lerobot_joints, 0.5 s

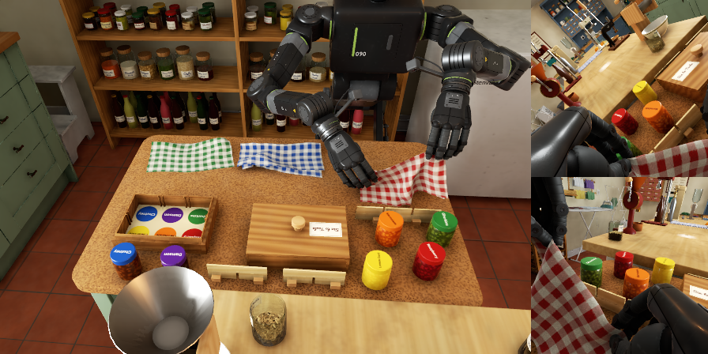R joints 73 26 -47 76 64 -53 33, 688 -57 913, 8 58 -81, 96 17 21, 0, tips 16 47 121, 23 58 125, 4 57 124, -12 52 122, -27 55 109. L joints 96 20 -63 72 52 -70 32, 708 71 1013, 23 -6 -97, -94 26 -24, 0, tips 17 -45 122, 23 -56 126, 4 -53 124, -13 -50 122, -28 -51 109. Torso joints 191. Base. Camera 1471 -218 1590, -75 -10 -66, -10 99 -3
{"right_j1.pos": 72.7, "right_j2.pos": 25.5, "right_j3.pos": -47.3, "right_j4.pos": 76.3, "right_j5.pos": 64.0, "right_j6.pos": -52.8, "right_j7.pos": 32.9, "right_grip.pos": 0, "right_thumb_x.pos": 16.0, "right_thumb_y.pos": 47.1, "right_thumb_z.pos": 120.8, "right_index_x.pos": 22.6, "right_index_y.pos": 57.5, "right_index_z.pos": 125.3, "right_middle_x.pos": 3.8, "right_middle_y.pos": 56.9, "right_middle_z.pos": 124.2, "right_ring_x.pos": -12.4, "right_ring_y.pos": 52.3, "right_ring_z.pos": 121.9, "right_little_x.pos": -27.3, "right_little_y.pos": 54.5, "right_little_z.pos": 109.3, "left_j1.pos": 96.0, "left_j2.pos": 20.2, "left_j3.pos": -62.5, "left_j4.pos": 71.8, "left_j5.pos": 51.8, "left_j6.pos": -70.4, "left_j7.pos": 31.7, "left_grip.pos": 0, "left_thumb_x.pos": 16.9, "left_thumb_y.pos": -45.4, "left_thumb_z.pos": 122.4, "left_index_x.pos": 23.1, "left_index_y.pos": -55.7, "left_index_z.pos": 125.6, "left_middle_x.pos": 4.0, "left_middle_y.pos": -52.8, "left_middle_z.pos": 124.1, "left_ring_x.pos": -12.8, "left_ring_y.pos": -49.7, "left_ring_z.pos": 121.8, "left_little_x.pos": -27.8, "left_little_y.pos": -51.2, "left_little_z.pos": 109.1, "t1.pos": 191.3, "forward.pos": 0.0, "left.pos": 0.0, "turn_left.pos": 0.0}

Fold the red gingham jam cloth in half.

{"right_j1.pos": 79.0, "right_j2.pos": 25.4, "right_j3.pos": -49.8, "right_j4.pos": 74.6, "right_j5.pos": 62.1, "right_j6.pos": -58.7, "right_j7.pos": 28.6, "right_grip.pos": 0, "right_thumb_x.pos": 18.4, "right_thumb_y.pos": 66.1, "right_thumb_z.pos": 110.9, "right_index_x.pos": 20.2, "right_index_y.pos": 40.6, "right_index_z.pos": 118.1, "right_middle_x.pos": 4.3, "right_middle_y.pos": 51.3, "right_middle_z.pos": 121.6, "right_ring_x.pos": -12.4, "right_ring_y.pos": 52.2, "right_ring_z.pos": 121.9, "right_little_x.pos": -27.2, "right_little_y.pos": 54.5, "right_little_z.pos": 109.3, "left_j1.pos": 95.9, "left_j2.pos": 20.1, "left_j3.pos": -62.2, "left_j4.pos": 70.8, "left_j5.pos": 52.9, "left_j6.pos": -69.6, "left_j7.pos": 29.6, "left_grip.pos": 0, "left_thumb_x.pos": 19.0, "left_thumb_y.pos": -68.9, "left_thumb_z.pos": 110.2, "left_index_x.pos": 20.1, "left_index_y.pos": -39.2, "left_index_z.pos": 118.2, "left_middle_x.pos": 4.6, "left_middle_y.pos": -47.5, "left_middle_z.pos": 121.5, "left_ring_x.pos": -12.8, "left_ring_y.pos": -49.6, "left_ring_z.pos": 121.8, "left_little_x.pos": -27.7, "left_little_y.pos": -51.6, "left_little_z.pos": 109.1, "t1.pos": 191.3, "forward.pos": 0.0, "left.pos": 0.1, "turn_left.pos": 0.0}
